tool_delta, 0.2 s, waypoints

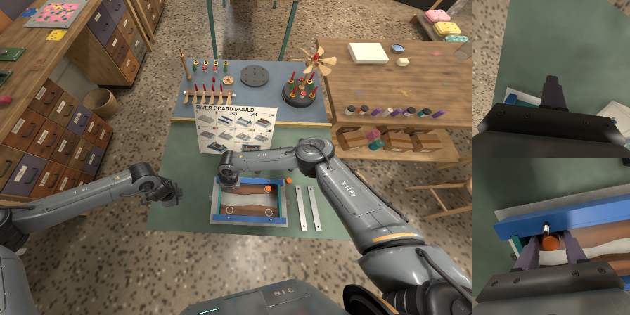R -28 831 183, 0 100 0, 100 0 -5, 48. L -273 754 115, 0 100 0, -21 0 98, 0. Base. Head -12 67. Camera 1706, 0 92 39, 100 0 0

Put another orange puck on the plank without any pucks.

R500500492500500500500 L500500500500500500501 B500500500
